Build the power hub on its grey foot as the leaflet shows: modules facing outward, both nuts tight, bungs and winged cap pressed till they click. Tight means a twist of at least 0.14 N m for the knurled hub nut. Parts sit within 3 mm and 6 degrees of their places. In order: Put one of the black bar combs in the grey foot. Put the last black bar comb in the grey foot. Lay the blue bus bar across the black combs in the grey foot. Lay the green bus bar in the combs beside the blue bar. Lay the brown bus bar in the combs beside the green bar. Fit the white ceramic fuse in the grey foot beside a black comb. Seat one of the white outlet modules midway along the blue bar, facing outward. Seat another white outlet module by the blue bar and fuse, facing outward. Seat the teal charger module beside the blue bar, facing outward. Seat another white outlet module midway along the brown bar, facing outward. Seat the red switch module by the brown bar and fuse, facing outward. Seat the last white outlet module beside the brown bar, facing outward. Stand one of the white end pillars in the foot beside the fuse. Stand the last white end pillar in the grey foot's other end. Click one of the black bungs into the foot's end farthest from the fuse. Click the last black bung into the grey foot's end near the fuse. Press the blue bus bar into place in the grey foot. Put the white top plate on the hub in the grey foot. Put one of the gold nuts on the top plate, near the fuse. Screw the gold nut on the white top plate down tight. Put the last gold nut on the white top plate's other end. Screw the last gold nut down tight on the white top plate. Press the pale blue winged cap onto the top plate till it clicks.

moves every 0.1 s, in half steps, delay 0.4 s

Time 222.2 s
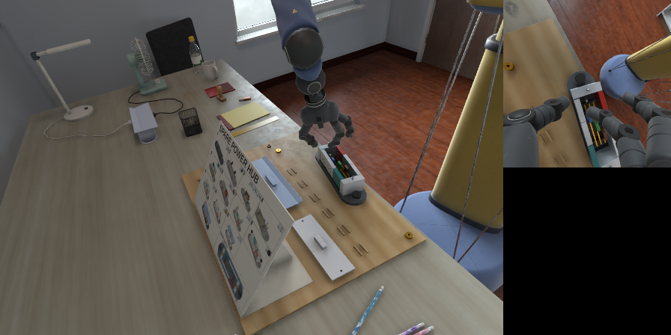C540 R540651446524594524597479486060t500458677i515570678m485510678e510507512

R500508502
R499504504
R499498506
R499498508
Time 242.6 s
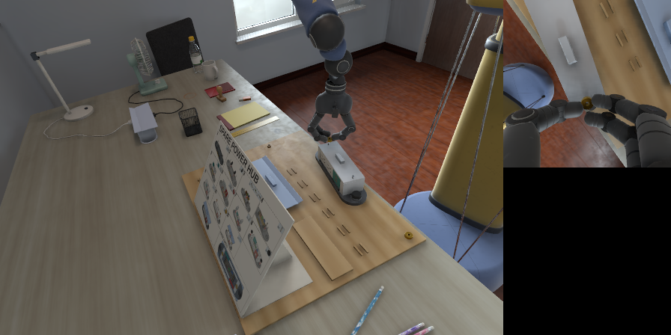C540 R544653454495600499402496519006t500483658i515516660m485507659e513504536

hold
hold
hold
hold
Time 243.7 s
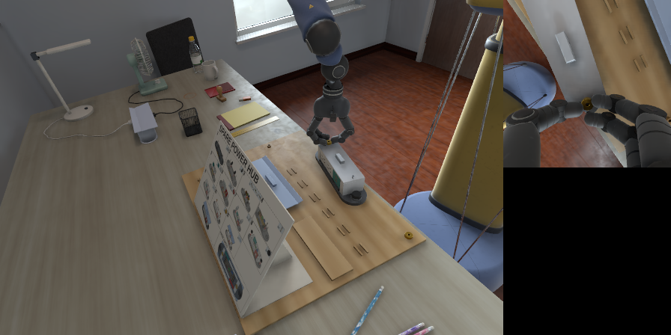C540 R544656454498600499402498521006t500483659i515516660m485507659e513506536

R507500495500598498500e505518503
R507500495500598498500e505518503
R507500493500600500500e503516504
R505500493500600500500
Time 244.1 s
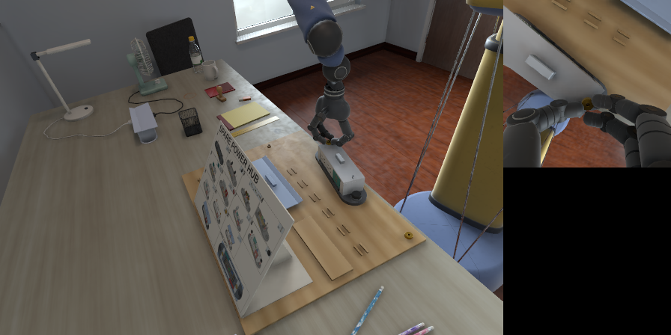C540 R545656453498600502438497578005t500483659i515516660m485505658e513509535

R505500493500602500500
R503500493500602498500
R503500491500604498500e506516511
R501500494500604500500e506514511
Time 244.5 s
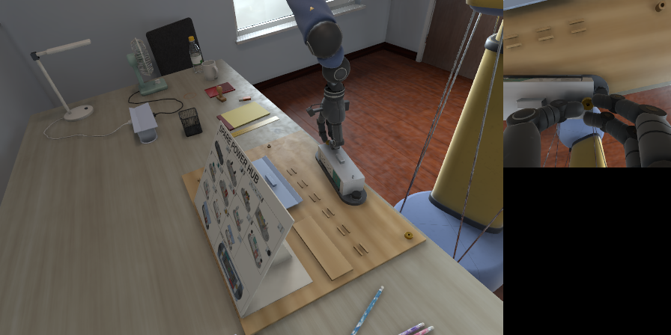C540 R545656452499600503503497600005t500483659i515516661m485505658e514512536

R499500494500606500500
R499500494500606500500
R497500496500606500500e507512519
R497498496500606500500
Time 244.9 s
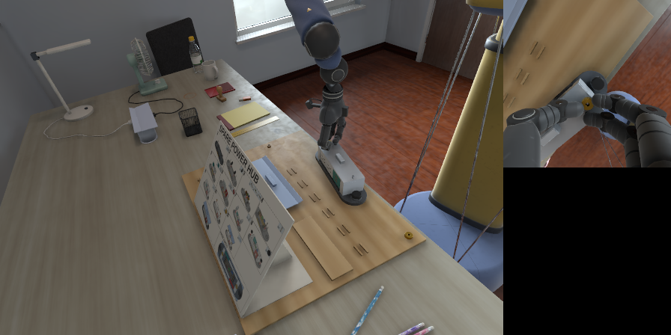C540 R545656451502600503569496572005t500483659i515516661m485505658e515515538

R496498499500608500500
R496498501500606500500e510514525
R496498501500606500500
R498498502500608500500
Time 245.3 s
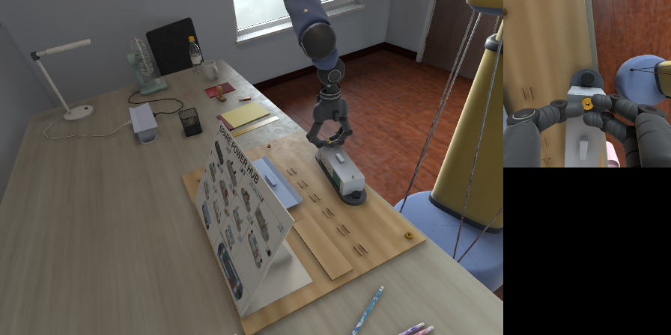C540 R544656450504600501600496505004t500483659i515515660m485505658e516518541

R498500502500606502500e509512519
R498498502500604500500
R501498504500602500500
R501500506500602500500e509510519
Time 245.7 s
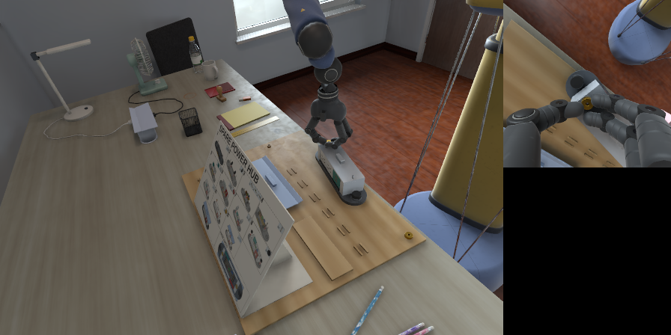C540 R542656451504600499576496435004t500483659i515515661m485505658e518521546

R501500506500600500500
R503498506500598500500
R505498505500598500500e508512511
R505500505500596500500
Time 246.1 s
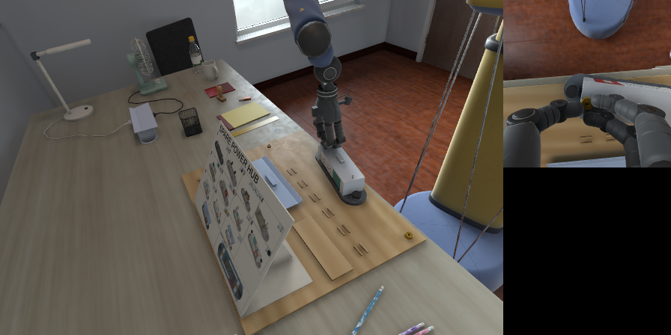C540 R542656452502600497511497401004t500483659i515515661m485505658e520523550

R505500503500598500500
R507498503500596500500e505508503
R507498503502596500500
R506500501502574500500
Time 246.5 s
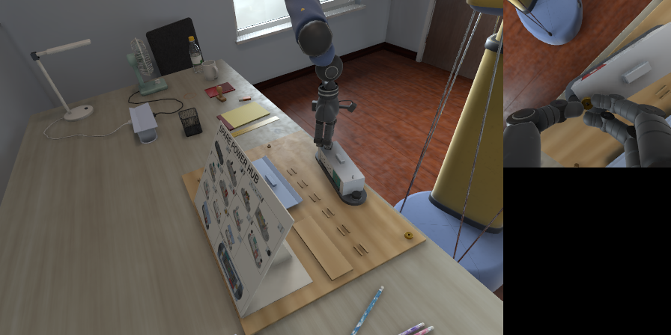C540 R542656453500600497444498417004t500483659i515515661m485505658e521525552

R504500501500536502500
R502498500500508502500
hold
Ri500495497
